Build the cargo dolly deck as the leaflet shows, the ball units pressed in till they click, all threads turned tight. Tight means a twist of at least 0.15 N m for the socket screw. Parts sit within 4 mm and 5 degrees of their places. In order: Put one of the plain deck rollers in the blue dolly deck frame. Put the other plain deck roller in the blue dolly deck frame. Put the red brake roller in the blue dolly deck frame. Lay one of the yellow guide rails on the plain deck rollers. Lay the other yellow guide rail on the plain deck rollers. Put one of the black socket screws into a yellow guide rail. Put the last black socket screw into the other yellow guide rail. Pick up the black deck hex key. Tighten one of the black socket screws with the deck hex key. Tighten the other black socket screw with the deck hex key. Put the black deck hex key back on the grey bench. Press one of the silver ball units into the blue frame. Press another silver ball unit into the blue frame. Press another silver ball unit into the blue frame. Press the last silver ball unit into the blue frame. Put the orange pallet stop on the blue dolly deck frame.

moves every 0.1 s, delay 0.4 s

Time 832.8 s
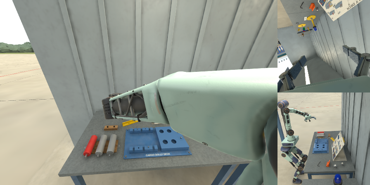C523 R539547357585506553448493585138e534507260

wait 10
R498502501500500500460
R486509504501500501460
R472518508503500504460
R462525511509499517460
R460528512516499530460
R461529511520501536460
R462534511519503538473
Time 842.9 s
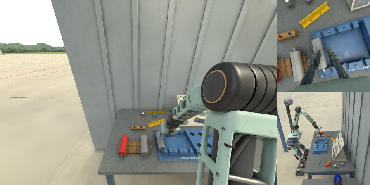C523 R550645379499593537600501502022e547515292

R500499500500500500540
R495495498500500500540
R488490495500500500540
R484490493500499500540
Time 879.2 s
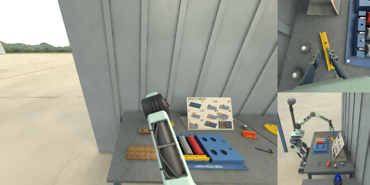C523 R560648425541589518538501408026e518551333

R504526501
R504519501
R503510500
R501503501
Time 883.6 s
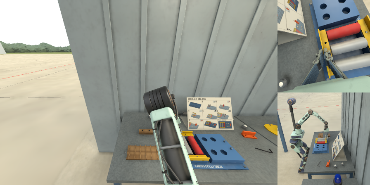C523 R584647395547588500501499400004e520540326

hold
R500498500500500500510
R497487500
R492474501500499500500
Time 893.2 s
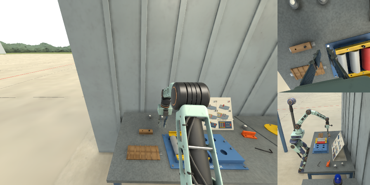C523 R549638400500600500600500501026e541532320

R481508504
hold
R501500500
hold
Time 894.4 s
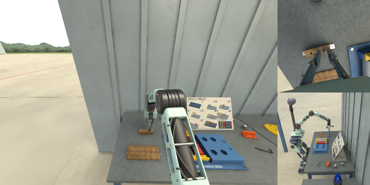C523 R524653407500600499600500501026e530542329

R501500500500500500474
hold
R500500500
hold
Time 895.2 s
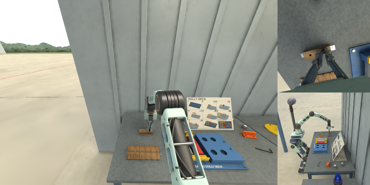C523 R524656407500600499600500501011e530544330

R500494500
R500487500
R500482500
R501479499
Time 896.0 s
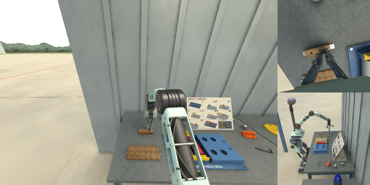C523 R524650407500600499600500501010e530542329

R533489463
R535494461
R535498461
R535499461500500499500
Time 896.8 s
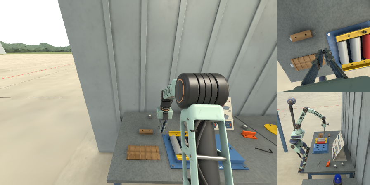C523 R546634383500600500600500501010e539522307

R535506461500500500500
R534509462
R528514469
R522517476
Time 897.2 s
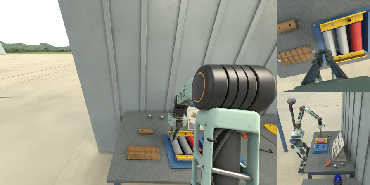C523 R562634366500600500600500501010e543516296

R513512486
R504504496
hold
hold
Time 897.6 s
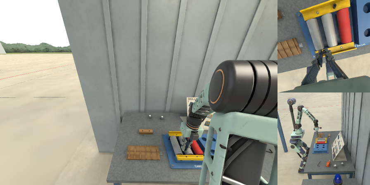C523 R576639351500600501600500501010e547513288

R500502499
R500504499499500500500
R500505500
R500505500
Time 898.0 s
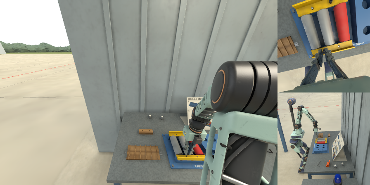C523 R578641349500600500600500501010e548513289

R500505499
R500505499
R500505500
R499505501
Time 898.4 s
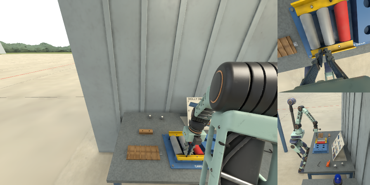C523 R578643349500600499600500501010e548514290

R499506501
R500507500
R500505500
hold
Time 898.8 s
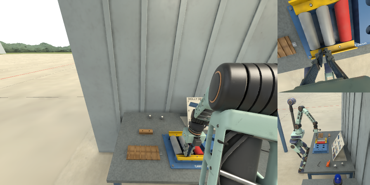C523 R578645348500600499600500501010e549515291

hold
R499501500500500500510
R499501500500500500509
hold
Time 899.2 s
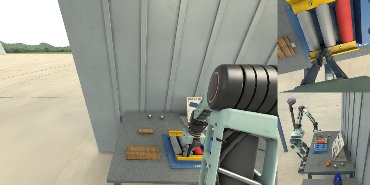C523 R578647349500600499600500501010e549515293

hold
R501492500500501500500
R501477500499503501500
R509471503497515506500
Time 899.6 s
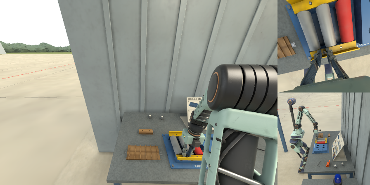C523 R578647349500600499600500501020e549515293

R523478509494534514500
R535489513491542517500
R538496514489538516500
R528499510491527511500
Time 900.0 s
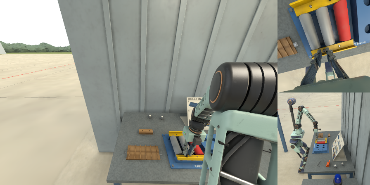C523 R578641349498600498600502496020e548514291

R514501505496512505500
hold
hold
hold
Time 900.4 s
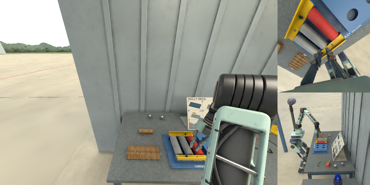C523 R592636354474596492581517443020e559521301

hold
hold
B500498500
B500496500
B500493500
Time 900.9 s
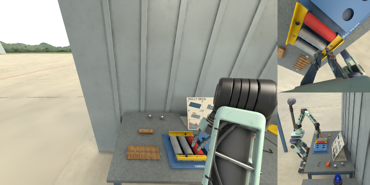C523 R594636355471595492577518438020e563524304

B500490500
B500487500
B500484500
B500481500
B500478500
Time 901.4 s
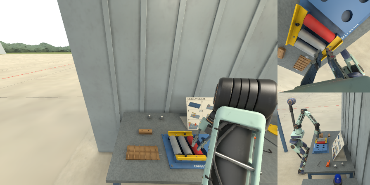C523 R594636355471595492577518439020e563524304

B500476500
B500474499
B499473499
B499471500
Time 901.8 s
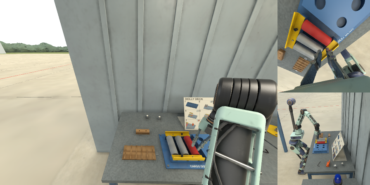C523 R594636355471595492577518439020e563524304

B500468500
B500466500
B500464500
B499464500
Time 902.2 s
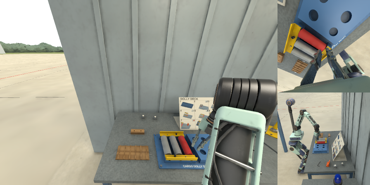C523 R594636354471595492577518439020e563524304

B499464500
B499463499
B500461499
B500461500
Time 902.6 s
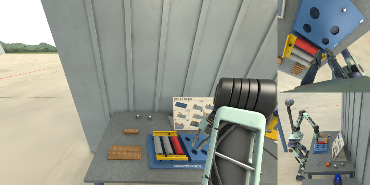C523 R594636355471595492577518439020e563524304

B500461500
B499462500
B499462500
B500462500
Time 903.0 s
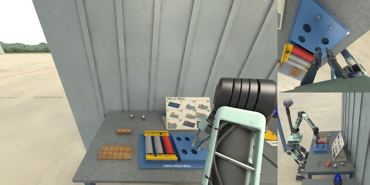C523 R594636355471595492577518439020e562524304

B500463499
B499464499
B499465500
B500467500
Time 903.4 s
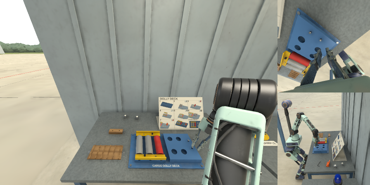C523 R594636355471595492577518439020e563524304

B500469500
B500471500
B499472500
B499474500
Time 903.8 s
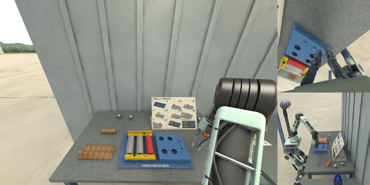C523 R594636355471595492577518439020e563524304

B500476500
B500479500
B500481499
B500484499
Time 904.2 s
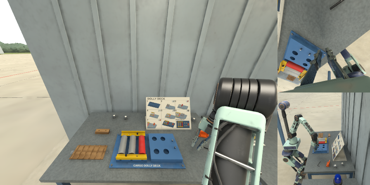C523 R594636354471595492577518439020e563524304

B500487500
B500490500
B500493500
B500496500
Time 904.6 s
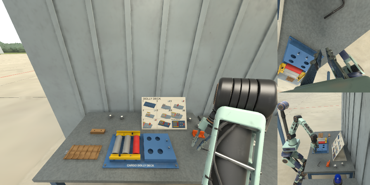C523 R594636355471595492577518439020e563524304

hold
hold
R513502505500508502500
R527504510499518505500
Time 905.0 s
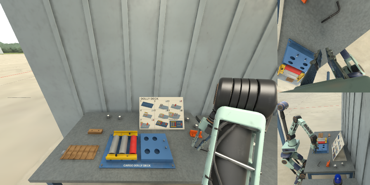C523 R594636355471595492577518439020e562524304

R536506512497530509500
R538507514496539512500
R538509514494542514500
R537513513493542516500
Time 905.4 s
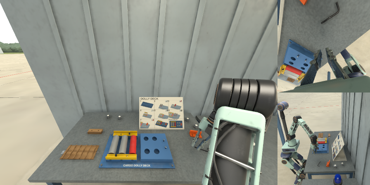C523 R596636356470595493574519435020e565525305

R533521512491540518500
R529526510490538519500
R523527509491530516500
R517523507494521512500
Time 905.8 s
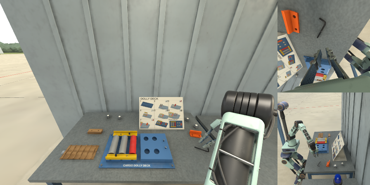C523 R612639361454589507526521406020e579538311

R509514504497511507500
hold
hold
hold
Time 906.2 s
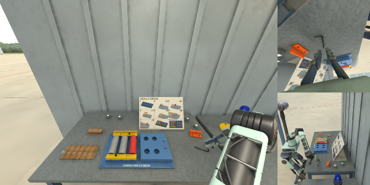C523 R624650366441577523469505405020e596557312

hold
hold
R494509497
R489518494500500499500
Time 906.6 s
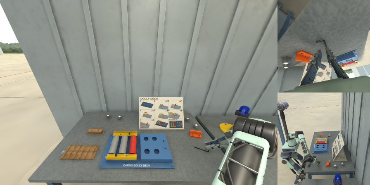C523 R627653367438574527460500408020e600562312

R490517495
R495511499
R497509501
R497509502
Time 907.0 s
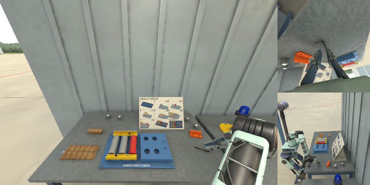C523 R625656366439574527460500408020e599562312

R498505501
hold
R499504501500500500481
hold
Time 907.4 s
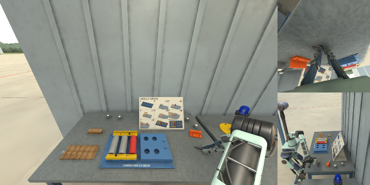C523 R623661366439575527460500408020e598562313

hold
hold
hold
hold
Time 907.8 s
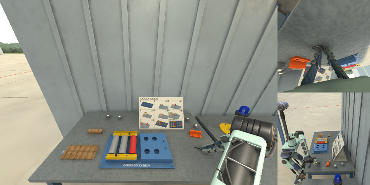C523 R622661366439574527460500408015e599562314

hold
hold
R500488501
R500473501
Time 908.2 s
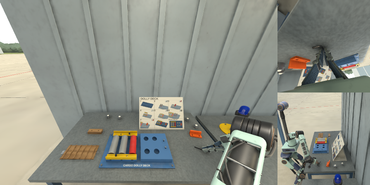C523 R622662366439574527460500408006e599563313

R500461500
R500459500
R500459500
R500459500
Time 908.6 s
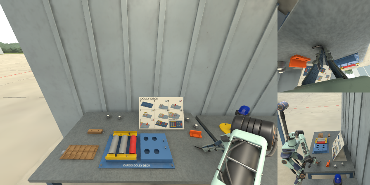C523 R622658366439574527460500409006e598561313

R499459500
R499459500
R500461500
R500468500
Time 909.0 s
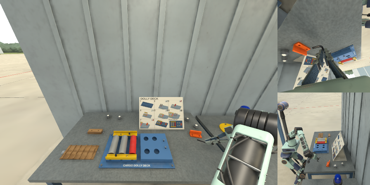C523 R622640366440575527460500409006e594552310

R500481500
hold
hold
R500501500
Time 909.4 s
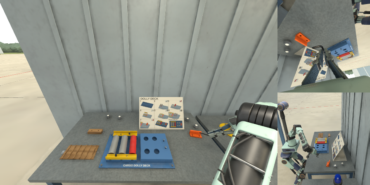C523 R622623366440575527460500409006e591545307

hold
hold
hold
R500501499
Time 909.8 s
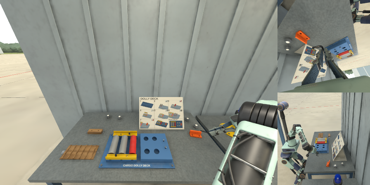C523 R622620366439575527460500409006e590543306

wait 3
R499500501
R498501502500499499500
R495503504499498498500
R492505506498496497500
R488507509498494495500e494497502
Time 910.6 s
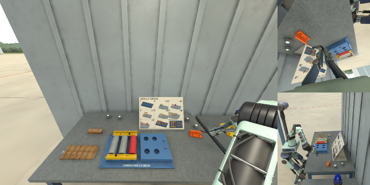C523 R622620366439575527460500409006e590543306

R484508512497493493500e492493501
R480508514497491491500e488491503
R475508516497488489500e485490504
R471508517497485487500e482490505
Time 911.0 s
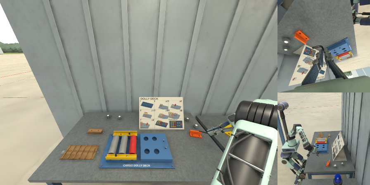C523 R620621367440577524463500407006e589543308

R467506519497483485500e478488506
R463505520498480483500e474486505
R459502521500476481500e470484503
R454499521502472479500e466481501
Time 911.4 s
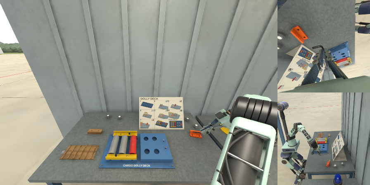C523 R611625373448585512476500403006e584540309

R450496521505469477500e462478496
R444493523509464475500e458474488
R439489522513460475500e458473480
R436485520516458478500e462473472
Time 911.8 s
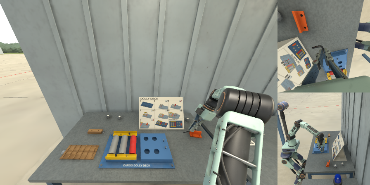C523 R595627382470595498508500400006e573534311

R433483517519457482500e468474466
R429481514520458486500e475477462
R424479509521458490500e481481460
R421479503520459495500e487485462
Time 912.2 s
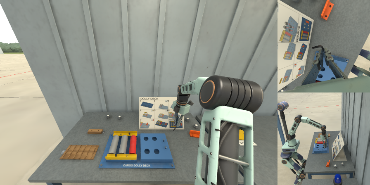C523 R571624392507600505558500419006e555523306

R418480496519460499500e491488465
R424484490516465501500e495492472
R438488487511473502500
R456492489507481503500
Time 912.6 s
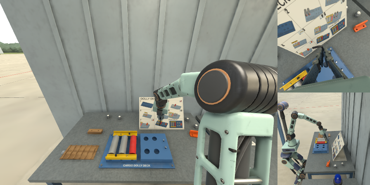C523 R539616398514589543596499471006e543513290

R469495493505487503500
R477497494504491502500
R482498494502492502500
R484498494502493502500
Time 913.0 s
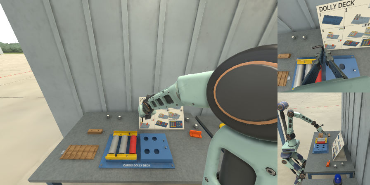C523 R506608393486576564597499523006e540509277

R485498495502494502500
R485499494502494501500
R487499494502494501500
R488499494501495501500
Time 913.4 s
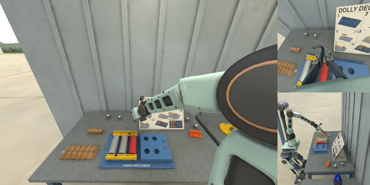C523 R494606389472571565592500540006e542509275

R490499495501496501500
R493499497501497501500
R496500498
hold
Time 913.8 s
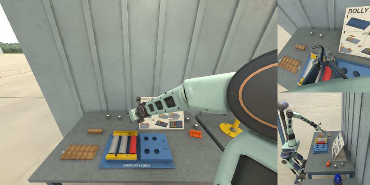C523 R487606386465568564588500548006e545509276

hold
hold
R501514500
R501528500
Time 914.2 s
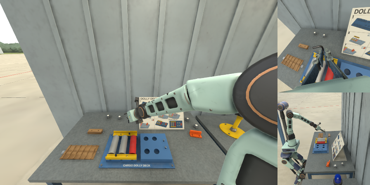C523 R484605385461567564586500552006e547510276

R500537500
R501537500
R501536500
R501532500
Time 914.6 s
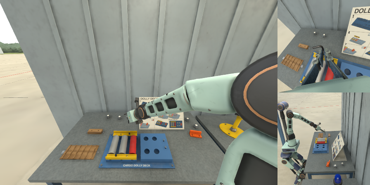C523 R484607385461567564586500552006e546510278

R501521500
R501508500
R501501499500500499500
hold
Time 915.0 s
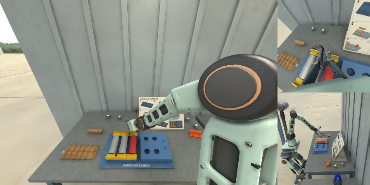C523 R484624385461567563585500552006e542513289

hold
hold
hold
hold
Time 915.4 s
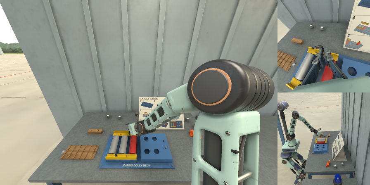C523 R484630385462567563585500552006e541514293

R500499500
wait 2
R499505503501500500500
R498510506502500500500
R499509505e501506512
R500504501e502503506
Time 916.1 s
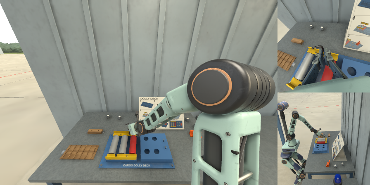C523 R484630385462567563585500552006e541514293

R500501499
R500502500
hold
hold
